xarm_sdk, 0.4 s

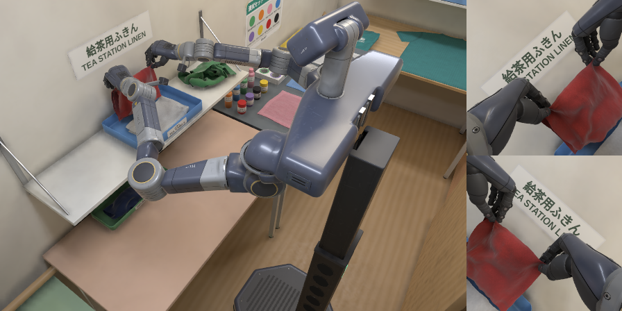R 758 -73 532, 61 14 -78, 73 29 62, 0, tips 13 38 124, 18 52 126, 4 53 126, -13 47 122, -28 49 110. L 757 86 532, 61 -14 -78, -73 29 -62, 0, tips 14 -40 124, 20 -52 126, 4 -51 126, -12 -47 122, -28 -49 109. Base. Camera -180 741 1279, 39 -57 -72, -82 -57 0
right.set_servo_cartesian([757.5, -72.7, 531.8, 141.3, 4.4, 108.1])
right.set_gripper_position(0)
right.move_thumb(12.5, 38.3, 124.4)
right.move_index(18.3, 51.8, 125.7)
right.move_middle(3.7, 52.5, 125.7)
right.move_ring(-12.7, 46.8, 121.8)
right.move_little(-27.5, 49.4, 109.6)
left.set_servo_cartesian([756.7, 86.4, 531.5, -141.4, 4.5, -108.2])
left.set_gripper_position(0)
left.move_thumb(14.0, -39.5, 124.3)
left.move_index(19.8, -51.6, 125.9)
left.move_middle(3.9, -51.0, 125.7)
left.move_ring(-12.4, -46.8, 122.0)
left.move_little(-27.9, -48.9, 109.2)
base.move(0.0, 0.0, 0.0)

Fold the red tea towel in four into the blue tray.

right.set_servo_cartesian([757.4, -74.5, 507.6, 139.1, 5.0, 108.4])
right.move_thumb(18.7, 67.8, 110.3)
right.move_index(19.6, 34.9, 118.5)
right.move_middle(4.6, 43.6, 121.4)
right.move_ring(-12.7, 47.3, 121.8)
left.set_servo_cartesian([757.6, 82.5, 506.2, -138.9, 5.2, -108.0])
left.set_gripper_position(5)
left.move_thumb(18.9, -68.2, 111.2)
left.move_index(19.5, -33.0, 117.9)
left.move_middle(5.1, -42.0, 121.5)
left.move_ring(-12.4, -46.7, 122.0)
left.move_little(-27.7, -49.2, 109.1)
